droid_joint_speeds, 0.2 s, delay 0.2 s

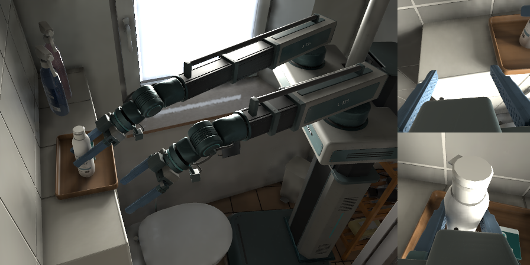R joints -33 153 155 -22 -34 26, 841 279 470, 81 27 -52, 32 -95 0, 41. L joints 23 52 52 16 -38 -20, 704 402 453, 79 15 -60, 19 -98 0, 80. Torso joints 913. Camera 614 931 1126, -11 -74 -67, -99 11 4

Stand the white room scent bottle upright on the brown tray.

[0.00, 0.000, 0.000, 0.00, 0.00, 0.00, 0.51, 0.00, 0.000, 0.000, 0.00, 0.00, 0.00, 0.00, 0.000]
